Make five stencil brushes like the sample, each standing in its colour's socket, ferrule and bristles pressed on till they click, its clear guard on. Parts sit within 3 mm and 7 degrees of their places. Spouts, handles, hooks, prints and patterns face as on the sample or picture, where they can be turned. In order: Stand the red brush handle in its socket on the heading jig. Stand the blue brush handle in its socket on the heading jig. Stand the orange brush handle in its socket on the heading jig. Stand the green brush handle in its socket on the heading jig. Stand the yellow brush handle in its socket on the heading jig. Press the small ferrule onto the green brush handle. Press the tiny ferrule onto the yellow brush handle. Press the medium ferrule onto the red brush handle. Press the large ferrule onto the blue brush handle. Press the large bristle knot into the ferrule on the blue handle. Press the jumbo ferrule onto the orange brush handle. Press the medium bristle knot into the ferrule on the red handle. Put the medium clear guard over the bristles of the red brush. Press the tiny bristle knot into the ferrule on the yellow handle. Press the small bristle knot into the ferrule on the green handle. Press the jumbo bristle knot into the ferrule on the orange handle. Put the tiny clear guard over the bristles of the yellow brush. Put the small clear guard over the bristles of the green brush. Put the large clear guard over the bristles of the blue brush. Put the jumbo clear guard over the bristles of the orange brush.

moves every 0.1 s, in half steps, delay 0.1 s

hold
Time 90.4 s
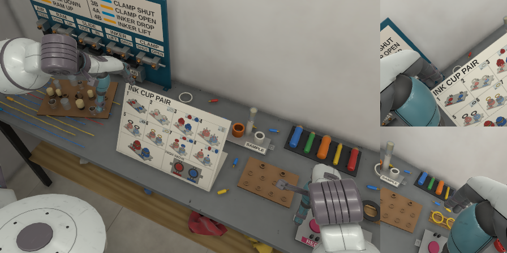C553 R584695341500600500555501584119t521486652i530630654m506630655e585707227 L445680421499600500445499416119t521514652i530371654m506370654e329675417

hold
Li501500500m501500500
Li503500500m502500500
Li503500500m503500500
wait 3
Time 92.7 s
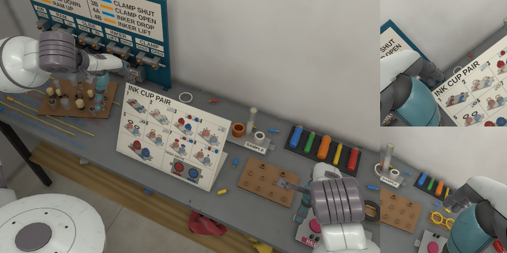C553 R584691341500600500555501584119t521486652i534630654m509630655e586704229 L444676421499600500445500416119t521514652i533371654m509370654e332676419

R501448498501500498500e499466513 L499448497e523482512
R498450499e499462508 L499450497e518476508
R498454499e499464508 L500456500e516474504
R500464500e498468504 L502466501500500500500e510476502
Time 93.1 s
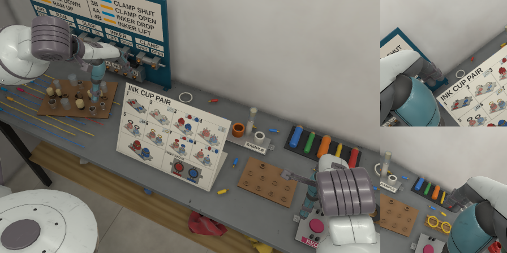C553 R583681341500600500555500584119t521486652i534630654m509630655e585697231 L444665420499600500445500416119t521514652i533371654m509370654e336671421

R502466501e498470504 L500466500e508478501
R500468500e498472504 L500468500e510478502
R500466500e498470504 L500464500e510476502
R500464500e498468504 L500464500e510476502
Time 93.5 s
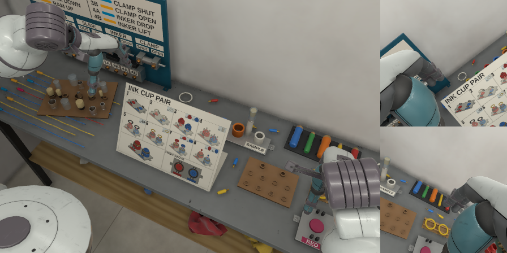C553 R583674341500600500555500584119t521486652i534630654m509630655e585691232 L444658420500600500445500416119t521514652i533371654m509370654e338667422

R500464500e498470504 L500466500e510478502
R500464500e497468501 L500466500e508476501
R500460500e497462501 L500460500e508470501
R500454500e497456501 L500452500e511466500
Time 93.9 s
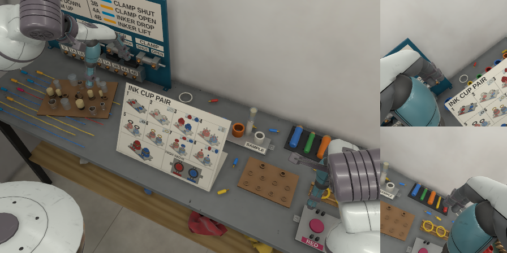C553 R584666341500600500555500583119t521486652i534630654m509630655e585684232 L444650420499600500445500416119t521514652i533371654m509370654e340661422

R498460499e497462501 L500460500e509470499
R500462500e497466501 L500464500e508474501
R500460500e496460498 L500460500e507470499
R499458502e496458498 L500458500e507468499
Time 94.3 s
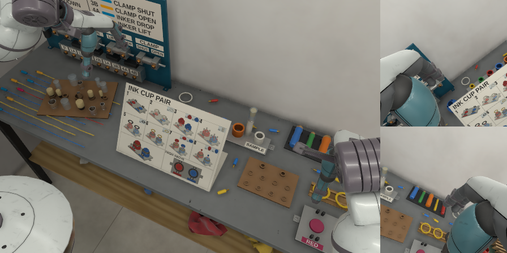C553 R584656340500600500555500584119t521486652i534630654m509630655e584675233 L444640420500600500445500416119t521514652i533371654m509370654e342655422

R500458500e496458498 L500460500e509470499
R500460500e494460498 L500462500e511474500
R502468501e493458491 L502468501e508476497
R501478503e494464489 L503478503e505482498
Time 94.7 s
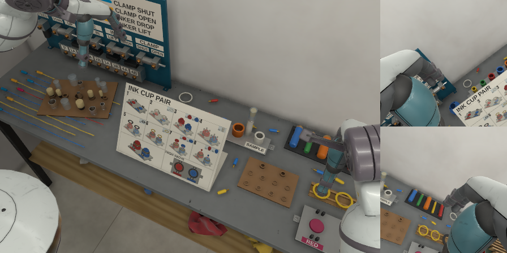C553 R583648340500600500555500584119t521486652i534630654m509630655e583667232 L444633420500600500445500416119t521514652i533371654m509370654e344649421

R501492503e497480492 Le511500500
R502504501499500502500 L501504503i501500500
L501500503500500500500
hold
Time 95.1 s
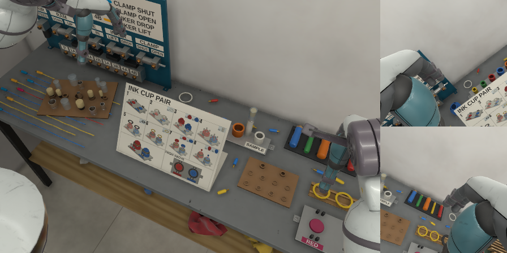C553 R584648341499600500555501584119t521486652i534630654m509630655e583664231 L445632421499600500445500416119t521514652i534371654m509370654e345650422

R498496499
hold
Le494494498
L501498498e480476491
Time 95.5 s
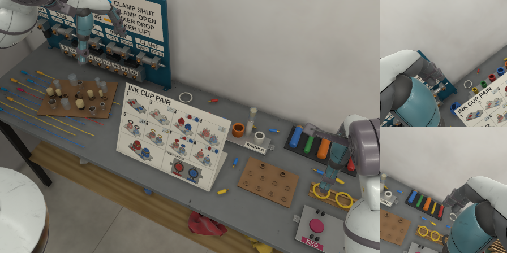C553 R584647341499600500555501584119t521486652i534630654m509630655e583664231 L445632421499600500445500416119t521514652i534371654m509370654e344649422

Le467462486
Le464456483
Le464460483
Le467456482
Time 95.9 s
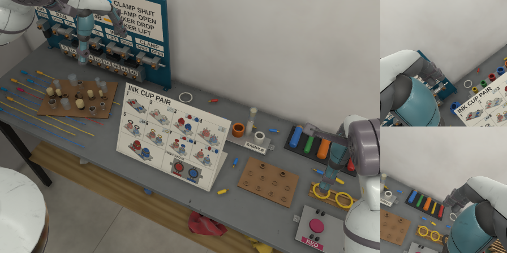C553 R584647341499600500555501584119t521486652i534630654m509630655e583664231 L445632421499600500445499416119t521514652i534371654m509370654e338641418

Le469460481
Le467456480
Re501500498 Le460444472
Le450430464
